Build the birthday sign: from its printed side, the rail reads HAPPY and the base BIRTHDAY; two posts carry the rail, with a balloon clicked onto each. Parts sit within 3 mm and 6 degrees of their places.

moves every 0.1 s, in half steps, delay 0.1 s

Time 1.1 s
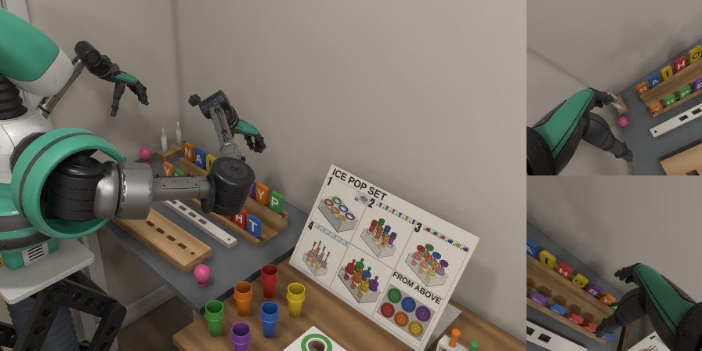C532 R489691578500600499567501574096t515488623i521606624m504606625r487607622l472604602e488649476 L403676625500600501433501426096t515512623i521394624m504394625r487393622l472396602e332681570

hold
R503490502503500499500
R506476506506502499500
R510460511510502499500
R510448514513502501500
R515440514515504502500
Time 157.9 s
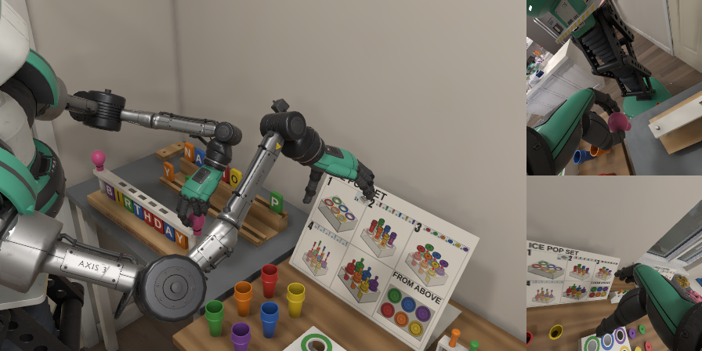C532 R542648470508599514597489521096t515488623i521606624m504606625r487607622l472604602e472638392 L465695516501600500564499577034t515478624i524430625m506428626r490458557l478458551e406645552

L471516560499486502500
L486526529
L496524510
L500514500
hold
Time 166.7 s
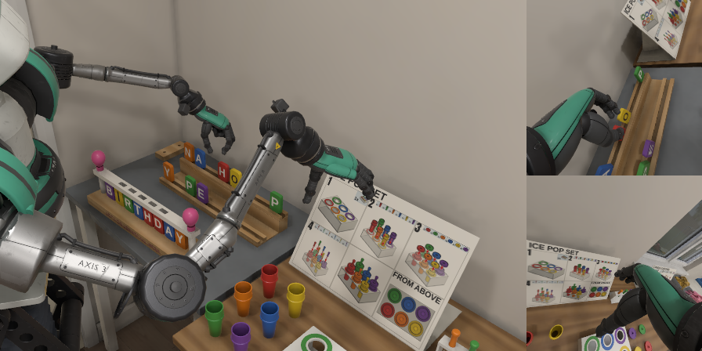C532 R542648470508599513597489521096t515488623i521606624m504606625r487607622l472604602e472638392 L474694599500600499402500478025t515473625i524433625m506433626r490460566l478461560e374625568

L512538562503430502500
L507552533504446500500
L503554514503462499500
L501550503503474499500
L497542501502480501500
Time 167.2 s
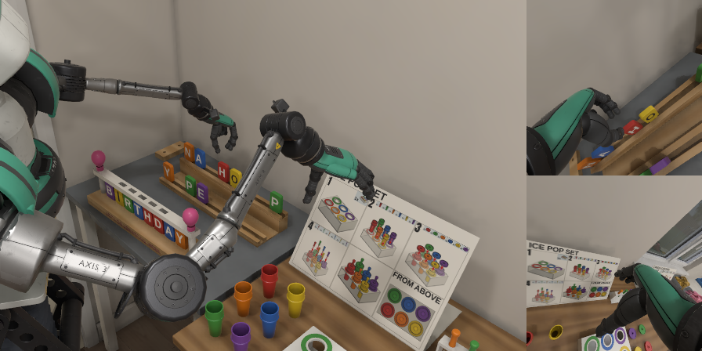C532 R542648470508599513597489521096t515488623i521606624m504606625r487607622l472604602e472638392 L477702610500600499423500436025t515473625i524433625m506433626r490460566l478461560e380633565

L498526499
L500510500502496501500
L500500500
hold
hold
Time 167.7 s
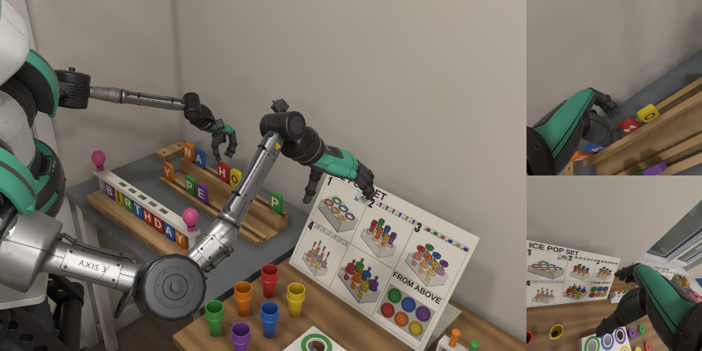C532 R542648470508599513597489521096t515488623i521606624m504606625r487607622l472604602e472638392 L476708610500600500429500429025t515473625i524433625m506433626r490460566l478461560e382636564

hold
L498512503500498500500e504498500
L497526508
L496538510500498500500
L497542508500498500500
L498540503
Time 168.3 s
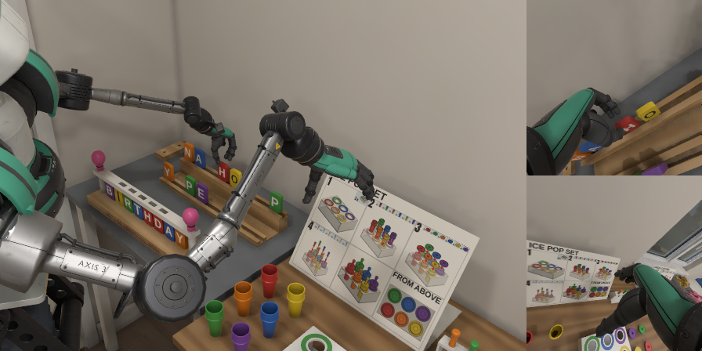C532 R542648470508599513597489521096t515488623i521606624m504606625r487607622l472604602e472638392 L476713611500600500430500428025t515473625i524433625m506433626r490460566l478461560e384637563

L500530500t500496500i500503500m500503500
L498516499t500494500i500505500m500506500
L498506499t500494500i500505500
Lt500495500i500506500m500506500
Lt500495500i500506500m500506500
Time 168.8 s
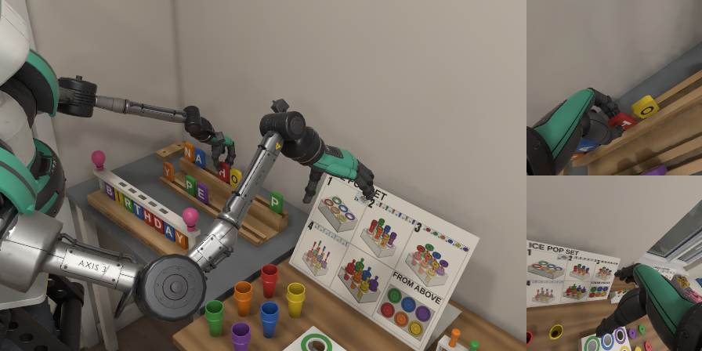C532 R542648470508599513597489521096t515488623i521606624m504606625r487607622l472604602e472638392 L476719611500600500431500428015t515468625i524437626m506438626r490460566l478461560e386641561

Lt500495500i500506500m500506500
Lt500499500i500506500m500501500
Lt501493498i499503499m500503498r500500499
Lt501486495i499504498m500505497r500500497l501500498
Lt502481493i498506497m500508496
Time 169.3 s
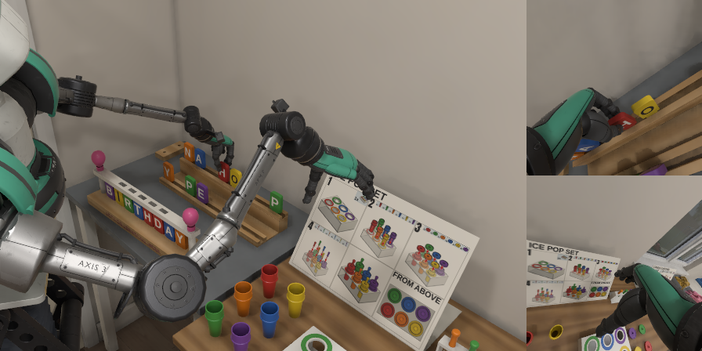C532 R542648470508599513597489521096t515488623i521606624m504606625r487607622l472604602e472638392 L476719611500600500431500428008t515466625i524443626m506442626r490460566l478461560e386641561

L500498500r500500497l501499497
L500484500i498509497m499509496r500500497
L502466501r500500497l501500497
L502440501r500500497l500500498
L500418500
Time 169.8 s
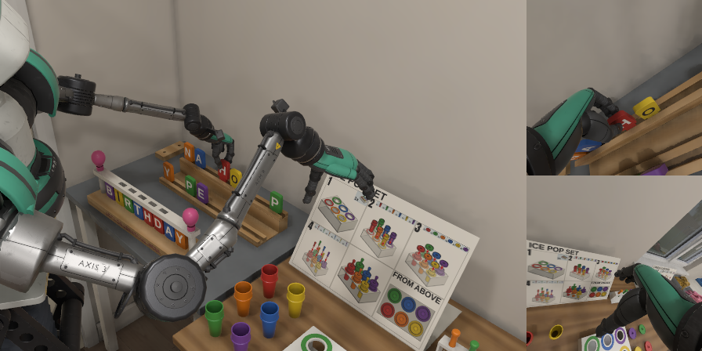C532 R542648470508599513597489521096t515488623i521606624m504606625r487607622l472604602e472638392 L476715612500600500431500428007t515464624i523442626m506443626r490460561l479461555e384638563

L492398497500498500500r500499497l500500498
L480394494
L444424483r500499498l500499498
L407464471
L384490462497498501500r499499499l500499499
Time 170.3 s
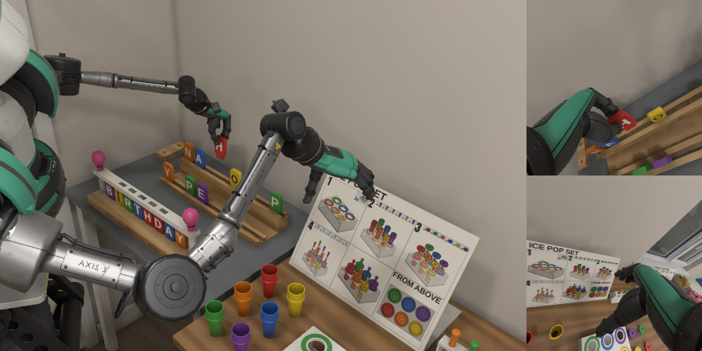C532 R542648470508599513597489521096t515488623i521606624m504606625r487607622l472604602e472638392 L468694609500600501431501427007t515464624i523442626m506443626r490459558l479460553e370620569

L381496460497498501500
L382500458e461360487
L382500458r500499499l500499499e467382477
L381500460496498502500e462408471
L380500461e457426468
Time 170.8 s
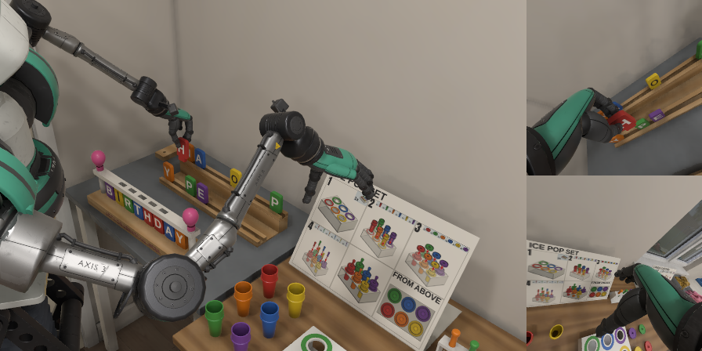C532 R542648470508599513597489521096t515488623i521606624m504606625r487607622l472604602e472638392 L439693599500600501432501427007t515464624i523442626m506443626r490458557l478459552e359588565

L380500461
L381500460
L392504453499498502500
L409506449
L431510449
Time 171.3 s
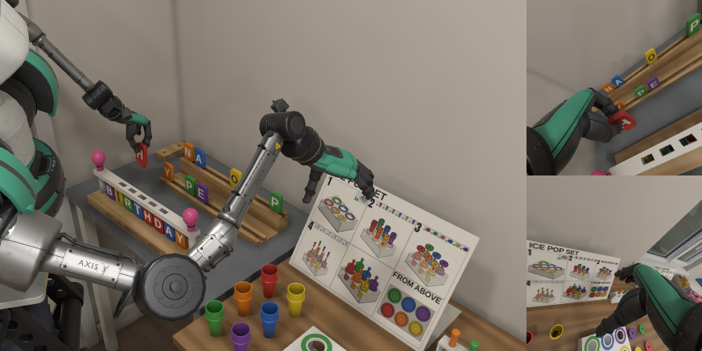C532 R542648470508599513597489521096t515488623i521606624m504606625r487607622l472604602e472638392 L411693589499600500433499425007t515464624i523442626m506443626r490458556l478458551e344578556

L451514454
L473518471t500484494r500499499
L490520489
L498514499
hold
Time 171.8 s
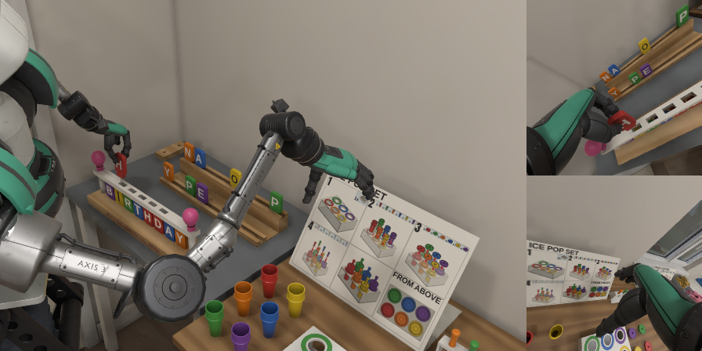C532 R542648470508599514597489521096t515488623i521606624m504606625r487607622l472604602e472638392 L402697581499600500433499425007t515464624i523442626m506443626r490457556l478458551e338580553

hold
hold
hold
L494506494506500494500
L491512487512502489500
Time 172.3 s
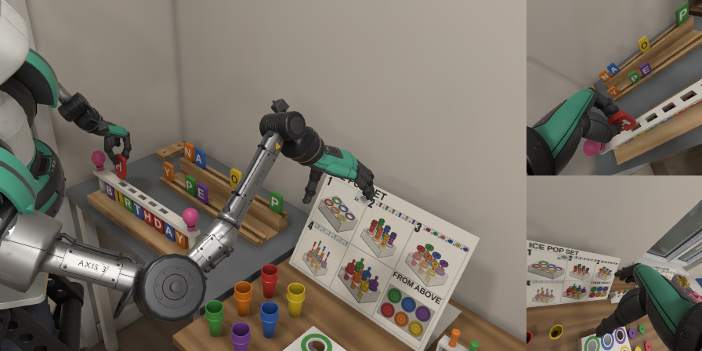C532 R542648470508599513597489521096t515488623i521606624m504606625r487607622l472604602e472638392 L402698581499600500433499425007t515464624i523443626m506443626r490457555l478458551e339580553

L494516487512502489500
L497516493
L500514500
L502510501
L502508501
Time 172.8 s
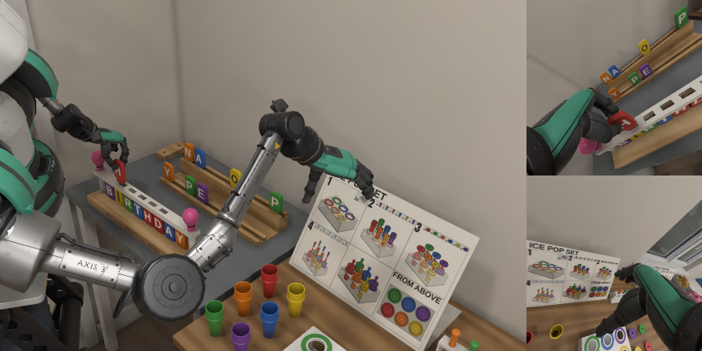C532 R542648470508599514597489521096t515488623i521606624m504606625r487607622l472604602e472638392 L401702580505600506433508426007t515464624i523443626m506443626r490457555l478458551e333587552

L502506501
L500508500
L500508500
L500508500
L500506500
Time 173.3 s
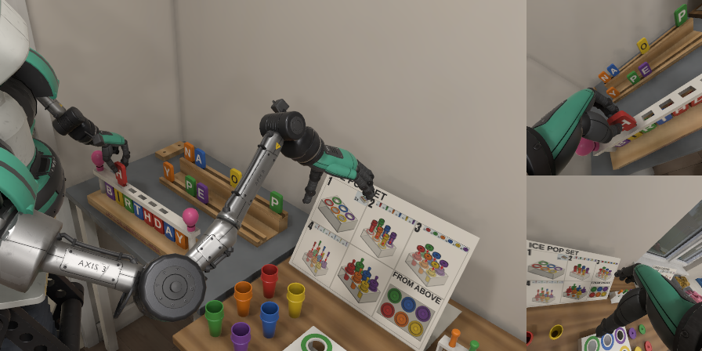C532 R542648470508599513597489521096t515488623i521606624m504606625r487607622l472604602e472638392 L402704580505600506433507426007t515464624i523443626m506443626r490457555l478458551e334589553

hold
hold
hold
L498506499
L500510500t501488496i499507497m500506497
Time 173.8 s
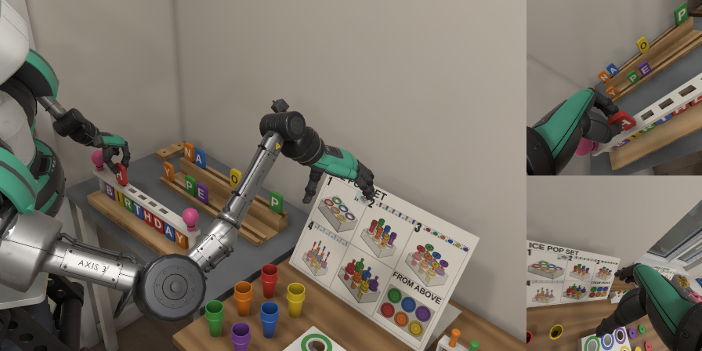C532 R542648470508599513597489521096t515488623i521606624m504606625r487607622l472604602e472638392 L401705580505600506433507426007t515464624i523443626m506443626r490457555l478458551e334590554

L500510500t500496499i500502499m500502499
L500504500t500501500i500499500m500499500
Lt500501500i500498500m500499500
Lt500501500i500498500m500498500
Lt500502500i500497500m500498500
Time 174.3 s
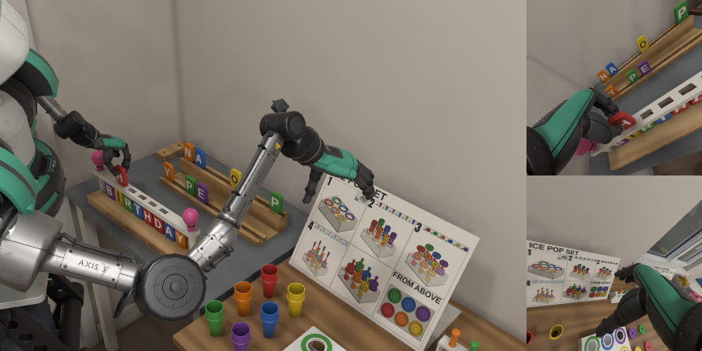C532 R542648470508599513597489521096t515488623i521606624m504606625r487607622l472604602e472638392 L401706580505600506433507426011t514467625i523441626m506441626r490457555l478458551e335591554

Lt500505500i500494500m500494500r500501501l500501501
Lt500506500i500493500m500493500r500501502l500500503
Lr500501505l501502505
Lt501502500r500501504l501501503
Lr500501507l501502505
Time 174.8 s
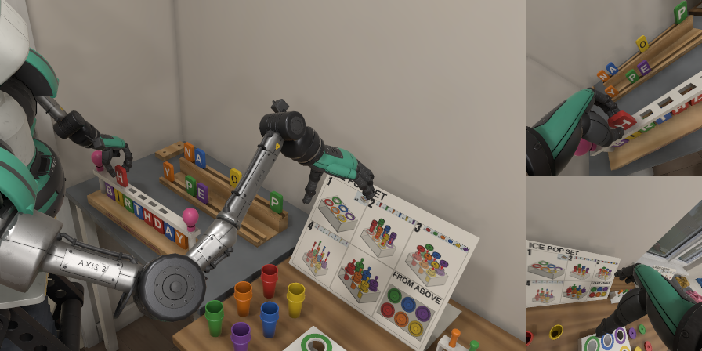C532 R542648470508599513597489521096t515488623i521606624m504606625r487607622l472604602e472638392 L401706580505600506433507426024t514473625i523433626m506433626r490459560l478460555e335591554

hold
L500496500r500501505
L500486500r500500502l500500501
L500472500l500500501
L500456500
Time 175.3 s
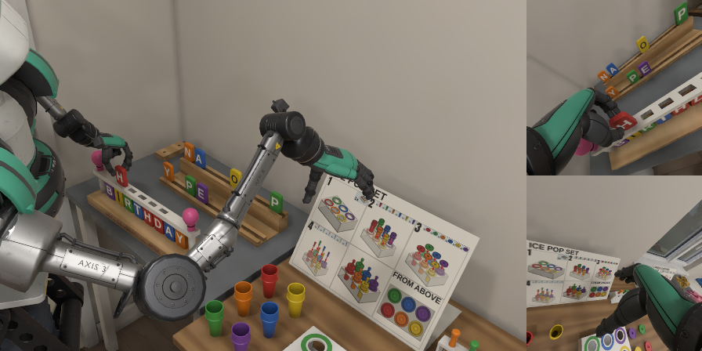C532 R542648470508599513597489521096t515488623i521606624m504606625r487607622l472604602e472638392 L401704580504600506433507426025t515473625i523433626m506433626r490460566l479461559e334589553

L504448505
L530460531499502502500
L561480560496502502500
L583496579496502502500
L588500582496502502500
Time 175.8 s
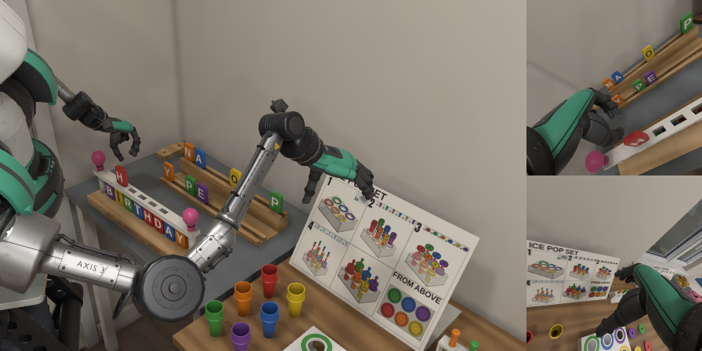C532 R542648469509599514597489521096t515488623i521606624m504606625r487607622l472604602e472638392 L411696590503600504432505427025t515473625i523433626m506433626r490460566l478461560e341584556

L586500581
L583498579
L581498578499500502500
L582498580499502502500e571534531
L582498583499502502500
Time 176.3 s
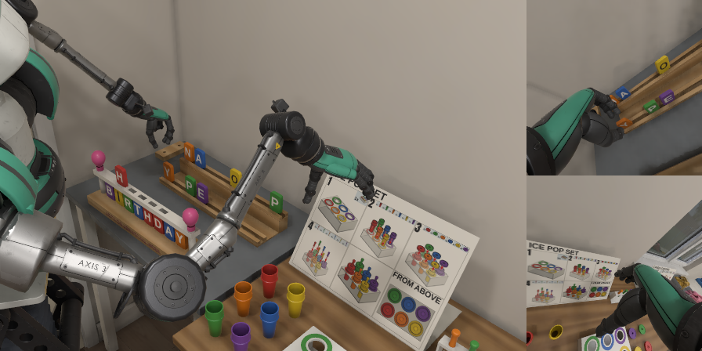C532 R542648470509599513597489521096t515488623i521606624m504606625r487607622l472604602e472638392 L433696610501600502431502428025t515473625i523433626m506433626r490460566l478461560e359591566

L584500584
L586500585500500500500
L579504581500502500500
L557522563499502502500
L539542539
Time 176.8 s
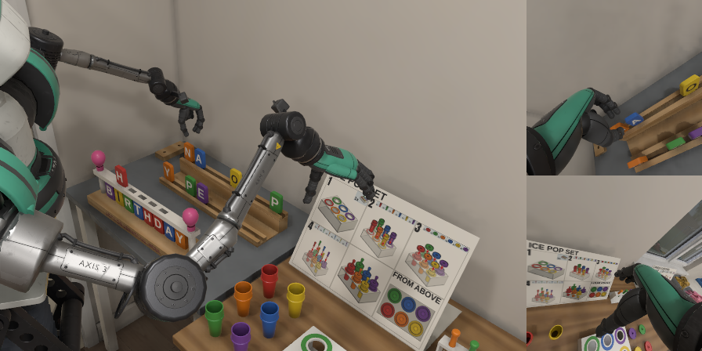C532 R542648470508599513597489521096t515488623i521606624m504606625r487607622l472604602e472638392 L452697629500600500430500429025t515473625i523433626m506433626r490460566l479461560e368621568

L523554517502500501500
L511554505
L503546499502502501500
L501536498
L500520500
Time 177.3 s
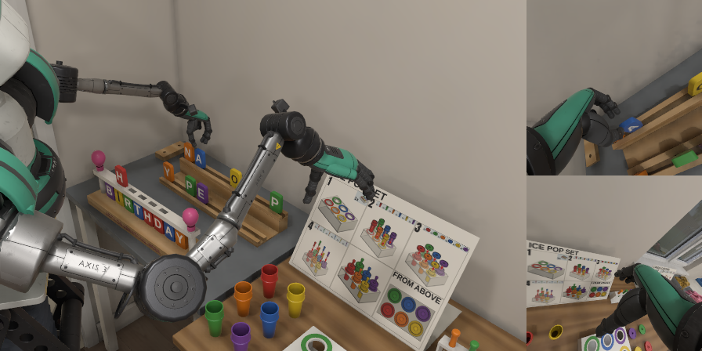C532 R542648470508599513597489521096t515488623i521606624m504606625r487607622l472604602e472638392 L455710632500600499429499429025t515473625i523433626m506433626r490460566l479461560e376634565

hold
hold
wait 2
L500510500500498500500
L500520500500496500500
L498530499
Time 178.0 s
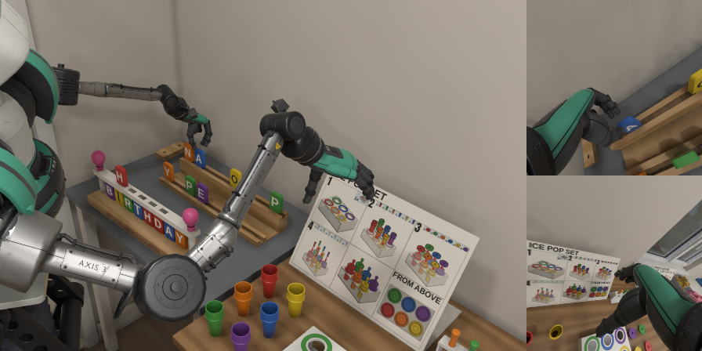C532 R542648470508599513597489521096t515488623i521606624m504606625r487607622l472604602e472638392 L455712632500600500430500429025t515473625i523433626m506433626r490460566l479461560e377636564

L498530499
L498528499
L501522498
L500512500
L500506500
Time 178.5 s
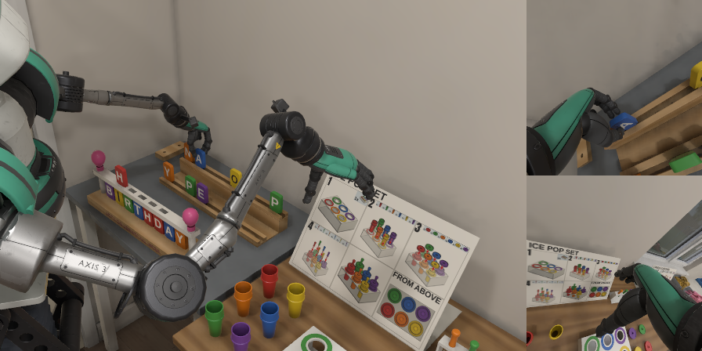C532 R542648470508599513597489521096t515488623i521606624m504606625r487607622l472604602e472638392 L455719632500600500430500428025t515473625i523433626m506433626r490460566l479461560e379639562

hold
Lt500497500i500504500m500504500
Lt500494500i500506500m500506500
Li500506500m500506500
Lt500495500i500506500m500506500
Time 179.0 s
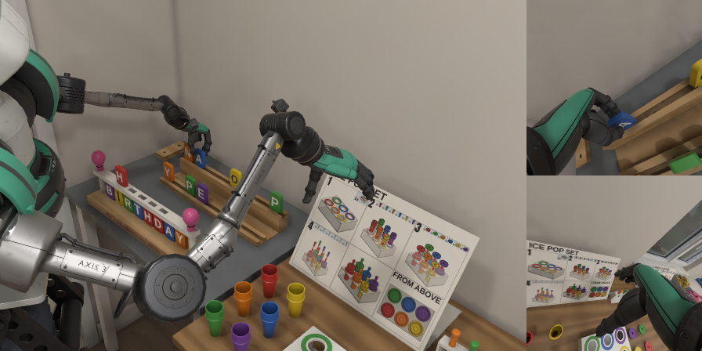C532 R542648470508599513597489521096t515488623i521606624m504606625r487607622l472604602e472638392 L455719632500600500430500428017t515469625i524437626m506437626r490460566l479461560e380639562

Lt500495500i500506500m500506500
Lt500495500i500506500m500506500
Lt500499499i500503499m500502499
Lt500492497i499503498m500503497r500500499l500500499
Lt501486495i499505497m500505496r500500497l501500497
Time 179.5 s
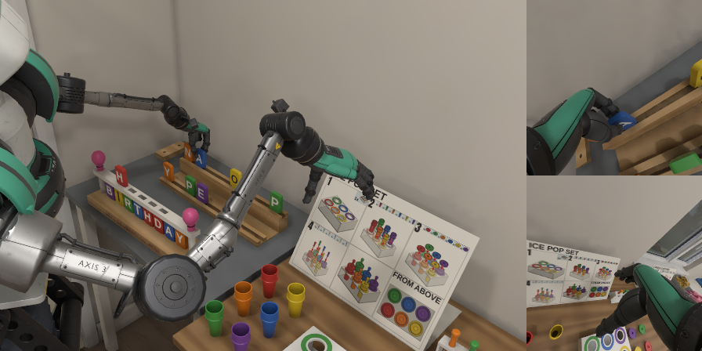C532 R542648470508599513597489521096t515488623i521606624m504606625r487607622l472604602e472638392 L455719632500600500430500428009t515467625i524443626m506443626r490460566l478461560e380639562

Lt502482494i499507498m499507497
L500496500i499508498r500500497l501499497
L500484500m499508497r500500497l501499497
L500468500t501485495i498508497
L500446500r500500497l500500498
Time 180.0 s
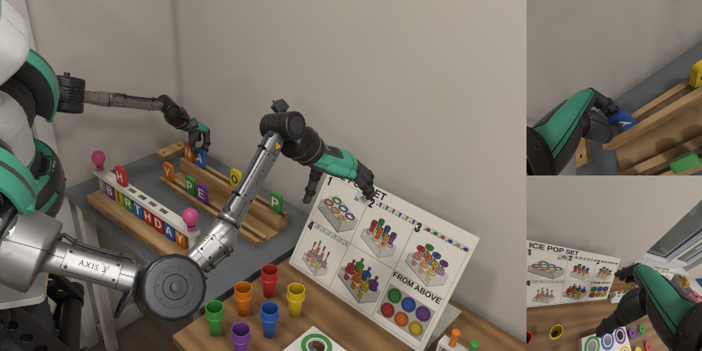C532 R542648470508599513597489521096t515488623i521606624m504606625r487607622l472604602e472638392 L455718632500600500430500428007t515465624i524443626m506443626r490460562l479460556e379639563

L498426499500498500500
L495406497r500499497l500500498
L486402484500498500500
L470428455
L451464424500498500500t502484495r499499498l500499499
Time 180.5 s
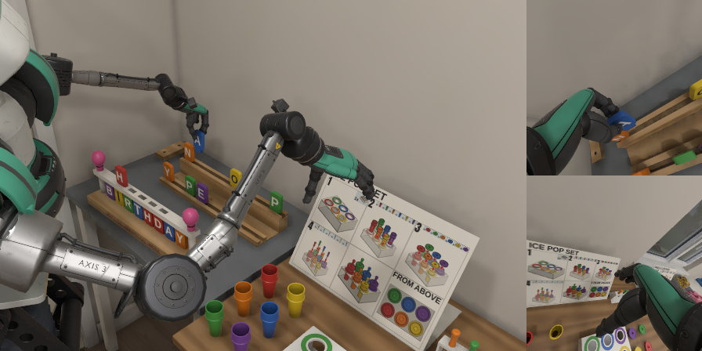C532 R542648470508599513597489521096t515488623i521606624m504606625r487607622l472604602e472638392 L453697630500600501432501427007t515465624i524443626m506443625r490459558l479460552e367619568

L441490403e483338504
L438498396
L437500398r500498499l500499499
L434502399
L435500402
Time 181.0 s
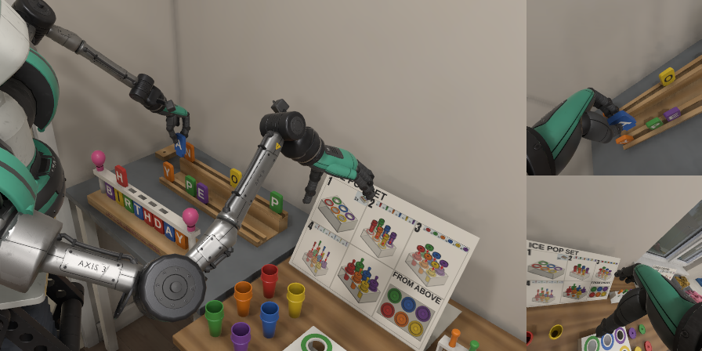C532 R542648470508599513597489521096t515488623i521606624m504606625r487607622l472604602e472638392 L439695606500600501432501427007t515465624i524443626m506443625r490457556l478459551e362589566

L435500402498498499500
L436500400
L436500403
L437502417499500502500
L439506433
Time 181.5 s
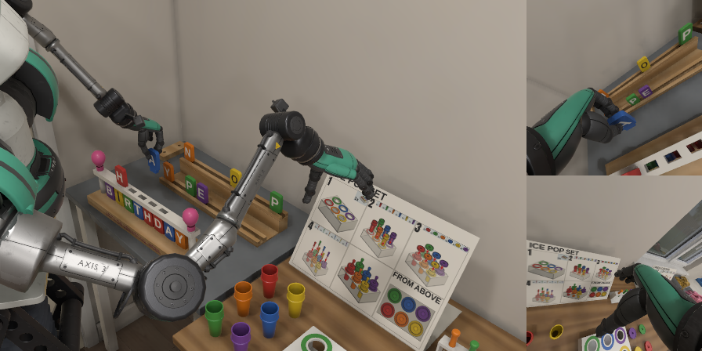C532 R542648470508599513597489521096t515488623i521606624m504606625r487607622l472604602e472638392 L424695584501600501433501426007t515465624i524443626m506443625r490457556l478458551e353582562

L444512450499498502500
L453516465
L471520479
L488518492
L498512499
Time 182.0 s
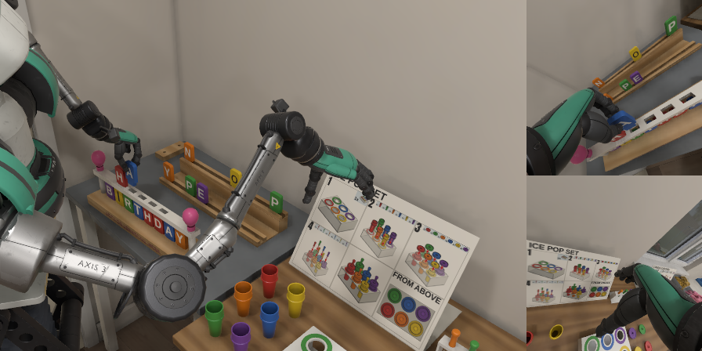C532 R542648470508599514597489521096t515488623i521606624m504606625r487607622l472604602e472638392 L411699572500600501434501425007t515465624i524443626m506443625r490457556l478458551e348581559

hold
L500500500
hold
hold
L497504501500502496500
L494508501501504491500
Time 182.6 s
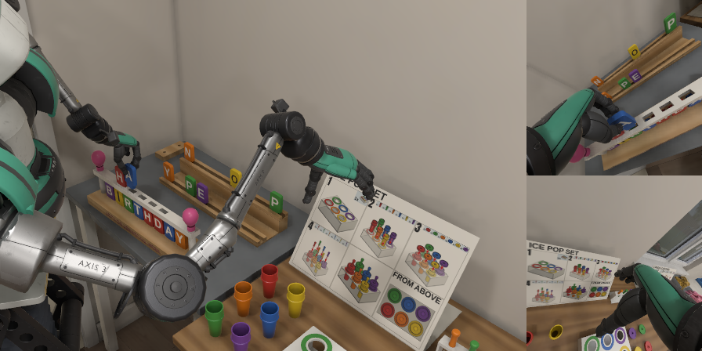C532 R542648470508599513597489521096t515488623i521606624m504606625r487607622l472604602e472638392 L411700572500600501434501425007t515465624i524443626m506443625r490457556l478458551e348582559

L494510501
L496510500502500497500
L500508500
L502508501
L502508501
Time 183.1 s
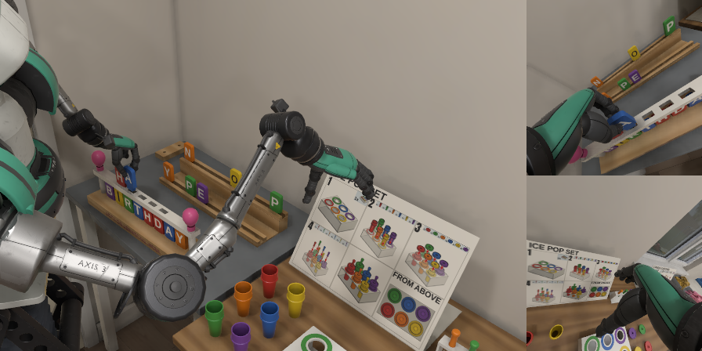C532 R542648470508599513597489521096t515488623i521606624m504606625r487607622l472604602e472638392 L410702572504600502433504426007t515465624i524443626m506443625r490457556l478458551e347584560

L500508500
L500508500
L500508500
L499508497
L498506499
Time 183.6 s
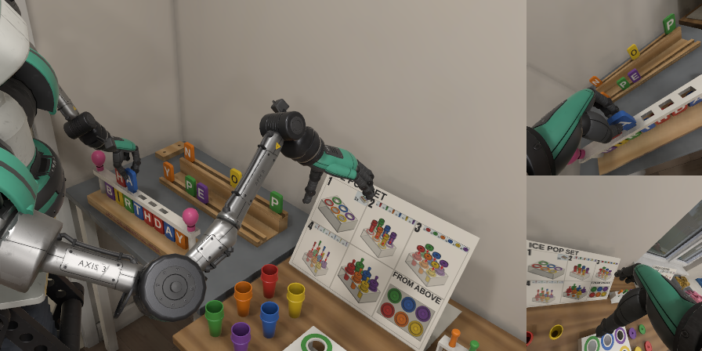C532 R542648470508599513597489521096t515488623i521606624m504606625r487607622l472604602e472638392 L411705572504600502433504426007t515465624i524443626m506443625r490457556l478458551e348586561

L500502500
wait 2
L500500500
hold
L500504500
L500508500
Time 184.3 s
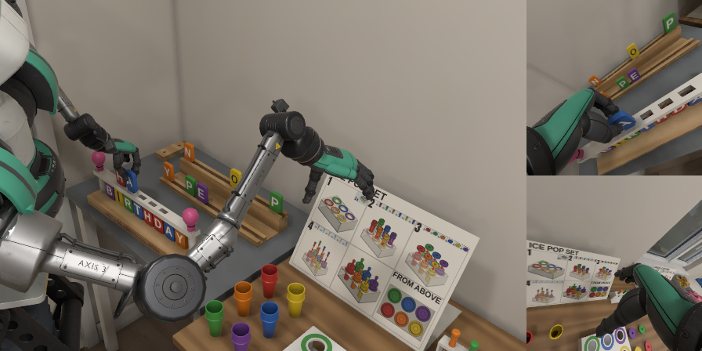C532 R542648470508599513597489521096t515488623i521606624m504606625r487607622l472604602e472638392 L411705572504600502433504426007t515465624i524443626m506443625r490457556l478458551e348587561

L500510500t501492498i499504499m500503499
Lt499500500i500501500m500501500
Lt500501500i500499500m500499500
Lt500501500i500498500m500498500
Lt500501500i500497500m500497500
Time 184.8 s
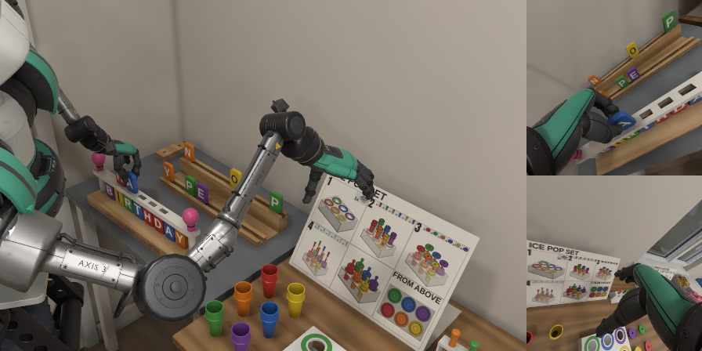C532 R542648470508599513597489521096t515488623i521606624m504606625r487607622l472604602e472638392 L411707572504600502433504426010t515467625i524442626m506442626r490457556l478458551e348588562

Lt500502500i500497500m500497500
Lt500507500i500492500m500493500r500502504l500501503
Lt500506500r500501503
Li500495500r500502507l501502506
Lr500501504l500501504
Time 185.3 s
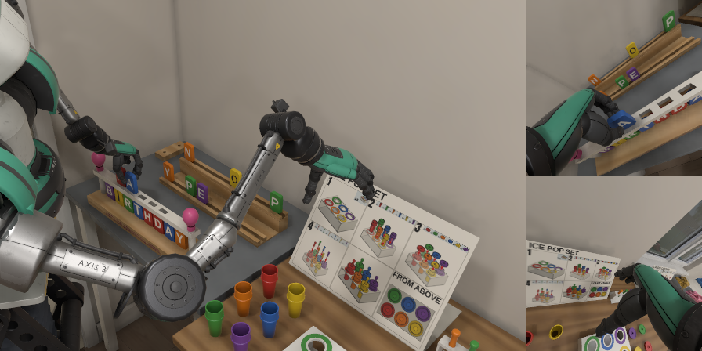C532 R542648470508599513597489521096t515488623i521606624m504606625r487607622l472604602e472638392 L411707572504600502433504426024t515473625i524433626m506434626r490458559l478459553e348588562

Lr500500504l500500503
Lr500500502l500500502
L500492500r500500502
L500478500
L500460500r500500502l501500501
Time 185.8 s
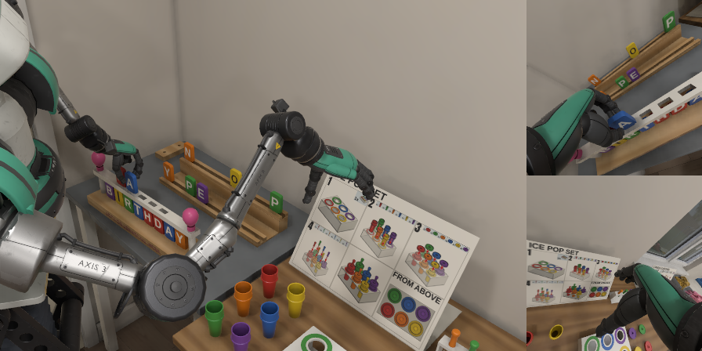C532 R542648470508599513597489521096t515488623i521606624m504606625r487607622l472604602e472638392 L411705572504600502433504426025t515474625i524433626m506434626r490459564l478460558e348587561

L503446502500502500500r500501501
L523450519499502502500r500501501
L556472550498502503500
L584492573498502503500
L595500582
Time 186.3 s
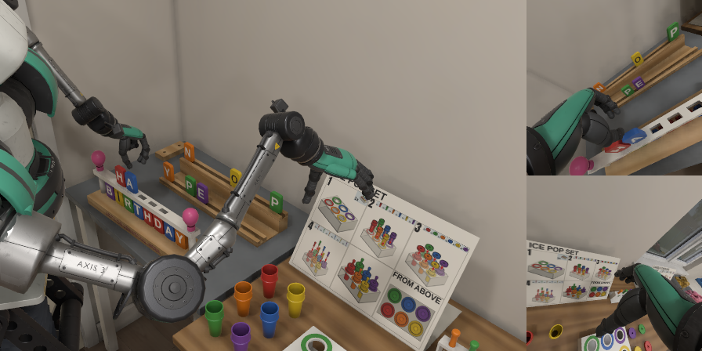C532 R542648469509599514597489521096t515488623i521606624m504606625r487607622l472604602e472638392 L420696581502600501432502427025t515474625i524433626m506434626r490460566l479460559e351582561

L597500583499502502500l500501501e556534531
L593498581499502502500
L590504579501502503500
L588510575502502501500
L568528560502502501500
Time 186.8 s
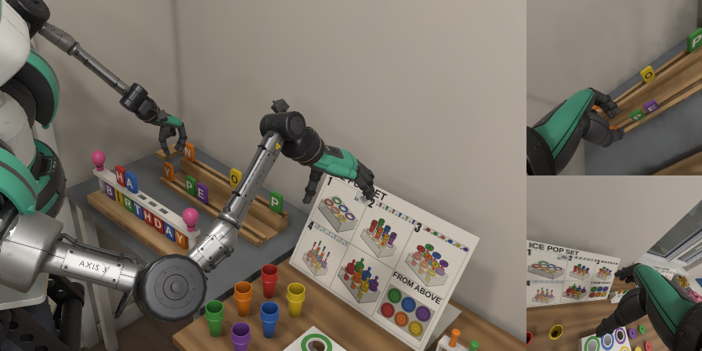C532 R542648470509599513597489521096t515488623i521606624m504606625r487607622l472604602e472638392 L444697601500600500430500429025t515474625i524433626m506434626r490460566l479461560e363595568

L539544536
L514558516500500500500
L504562505
L500562500
L498560499
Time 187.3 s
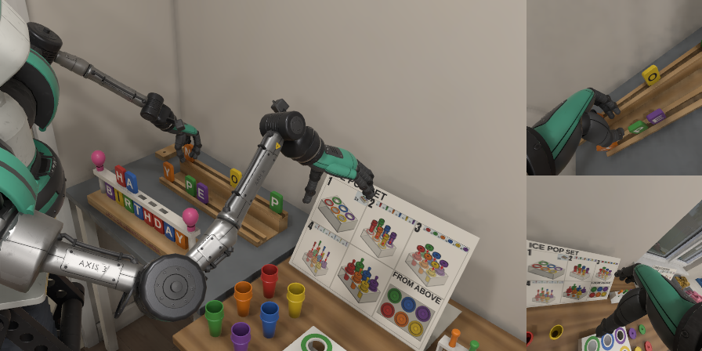C532 R542648470508599513597489521096t515488623i521606624m504606625r487607622l472604602e472638392 L449711606500600499430500429025t515474625i524433626m506434626r490460566l479461560e365614569

L498554499502500501500
L500546500
L500532500
hold
hold
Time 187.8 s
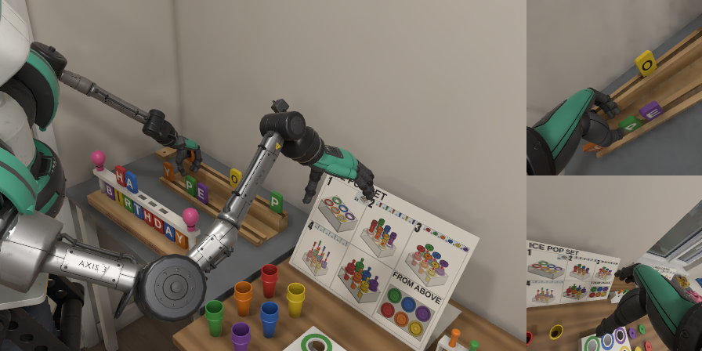C532 R542648470508599513597489521096t515488623i521606624m504606625r487607622l472604602e472638392 L449721606500600500430500429025t515474625i524433626m506434626r490460566l479461560e366623567

hold
L500500500
L500500500
hold
hold
L501510498
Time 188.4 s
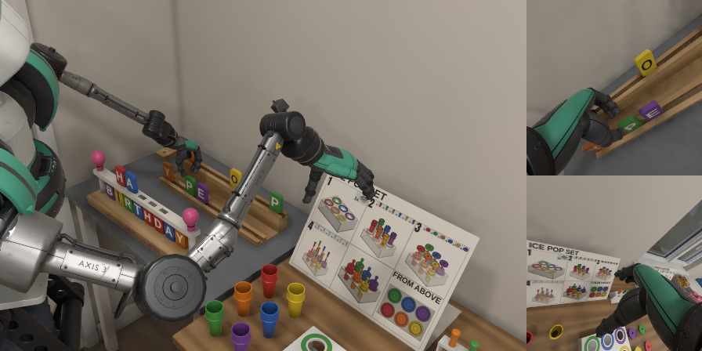C532 R542648470508599513597489521096t515488623i521606624m504606625r487607622l472604602e472638392 L449721606500600500430500429025t515474625i524433626m506434626r490460566l479461560e366623567

L503520495500498500500
L503530495
L502532497
L501530498
L500522500t500496500i500505500m500504500
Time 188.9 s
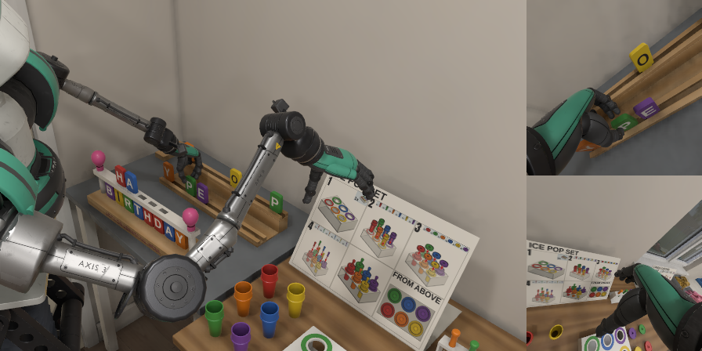C532 R542648470508599513597489521096t515488623i521606624m504606625r487607622l472604602e472638392 L450728605500600500430500428025t515474625i524433626m506434626r490460566l479461560e367629566

L498512499t500494500i500507500m500506500
Lt500494499i500507499m500506499
Lt500494499i500507499m500506499
Lt500495500i500506500m500506500
hold
